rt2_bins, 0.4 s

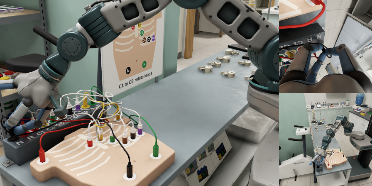R 700 344 105, 47 46 -75, 54 52 66, 125, tips 0 -26 162, 10 0 153, 0 119 142, -10 0 153. Base. Camera 35 651 459, 58 -72 -39, -78 -63 0

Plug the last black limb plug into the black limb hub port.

0 128 128 126 128 128 128 58 128 128 128 128 128 128 128 128 128 128 128 128 128 128 128
